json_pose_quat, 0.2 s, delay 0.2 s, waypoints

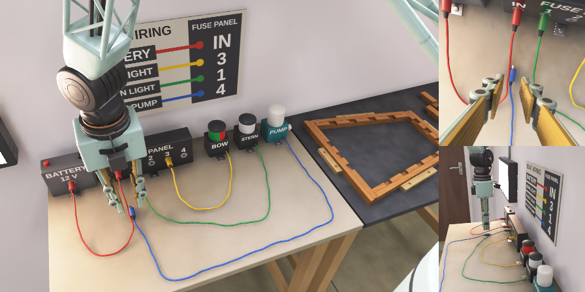R 517 -527 71, -1 0 -100, -100 -3 1, 31. Camera 504 5 735, -27 -66 -70, -93 36 2
{"arm": {"position": [0.517, -0.527, 0.071], "rotation": [0.003, 0.718, -0.696, -0.002], "gripper": 0.031}}

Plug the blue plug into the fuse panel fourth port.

{"arm": {"position": [0.501, -0.535, 0.052], "rotation": [0.000, 0.718, -0.696, -0.001], "gripper": 0.020}}
